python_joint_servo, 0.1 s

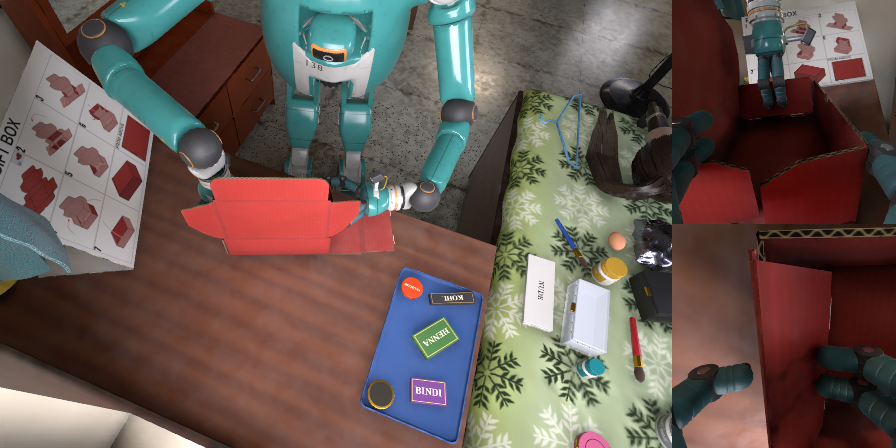R joints 79 60 -64 95 82 -79 -44, 513 -205 36, -1 9 -100, -8 99 9, 43, tips 0 -30 129, 12 30 130, -12 30 130. L joints 36 25 -19 86 114 -59 -5, 477 -4 73, 10 -99 -3, -98 -9 -19, 110, tips 0 64 145, 12 -62 147, -12 -63 147. Torso joints 433. Base. Camera 966 -8 796, -51 4 -86, -3 100 6
right.servo_j([1.373, 1.045, -1.119, 1.656, 1.437, -1.387, -0.760])
right.gripper.move(0.043)
right.move_thumb(0.000, -0.030, 0.129)
right.move_index(0.012, 0.030, 0.130)
right.move_middle(-0.012, 0.030, 0.130)
left.servo_j([0.633, 0.438, -0.324, 1.509, 1.986, -1.025, -0.091])
left.gripper.move(0.110)
left.move_thumb(0.000, 0.064, 0.145)
left.move_index(0.012, -0.062, 0.147)
left.move_middle(-0.012, -0.063, 0.147)
torso.move(0.433)
base.move(0.000, 0.000, 0.000)

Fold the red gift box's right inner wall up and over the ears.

right.servo_j([1.367, 1.051, -1.115, 1.650, 1.441, -1.380, -0.773])
right.gripper.move(0.037)
right.move_thumb(0.000, -0.027, 0.128)
right.move_index(0.012, 0.026, 0.130)
right.move_middle(-0.012, 0.027, 0.130)
left.servo_j([0.634, 0.437, -0.329, 1.491, 1.988, -1.029, -0.073])
left.gripper.move(0.107)
left.move_thumb(0.000, 0.063, 0.145)
left.move_middle(-0.012, -0.058, 0.148)
